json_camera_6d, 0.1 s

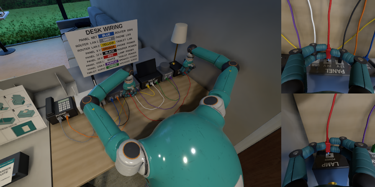R 394 -171 1112, 2 70 71, -90 32 -29, 6, tips 0 -13 129, 12 11 130, -12 11 130. L -76 18 943, 2 69 73, -87 36 -32, 6, tips 0 13 129, 12 -11 131, -12 -10 130. Base. Camera 754, -1 -69 -72
{"right": {"position": [0.394, -0.171, 1.112], "rotation": [0.434, 0.638, -0.636, -0.901, 0.321, -0.293], "gripper": 0.006, "thumb": [0.000, -0.013, 0.129], "index": [0.012, 0.011, 0.130], "middle": [-0.012, 0.011, 0.130]}, "left": {"position": [-0.076, 0.018, 0.943], "rotation": [0.486, 0.628, -0.608, -0.874, 0.364, -0.322], "gripper": 0.006, "thumb": [0.000, 0.013, 0.129], "index": [0.012, -0.011, 0.131], "middle": [-0.012, -0.010, 0.130]}, "base": [0.000, 0.000, 0.000]}

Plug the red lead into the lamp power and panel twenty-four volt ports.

{"right": {"position": [0.388, -0.165, 1.140], "rotation": [0.493, 0.615, -0.615, -0.870, 0.367, -0.330], "gripper": 0.000, "thumb": [0.000, 0.000, 0.122], "index": [0.012, -0.002, 0.122], "middle": [-0.012, -0.001, 0.124]}, "left": {"position": [-0.083, 0.025, 0.969], "rotation": [0.446, 0.647, -0.618, -0.895, 0.342, -0.288], "gripper": 0.000, "thumb": [0.000, -0.002, 0.120], "index": [0.012, 0.002, 0.123], "middle": [-0.012, 0.002, 0.124]}, "base": [0.000, 0.000, 0.000]}
